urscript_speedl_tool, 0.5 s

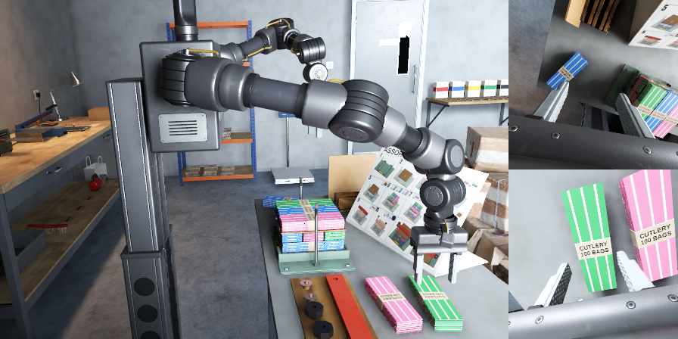R 403 511 854, 0 100 0, -100 0 1, 67. L 209 276 1464, 0 100 0, 22 0 -97, 70. Base. Camera 583, -1 27 96, 100 3 0

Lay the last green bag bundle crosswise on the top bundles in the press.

speedl(in_tool([0.017, 0.009, 0.050, 0.00, 0.00, 0.06]), a=5) # right
rq_move(99) # right
speedl(in_tool([0.000, 0.000, 0.000, 0.00, 0.00, 0.00]), a=5) # left
rq_move(92) # left
set_base([-0.001, 0.000, 0.000])
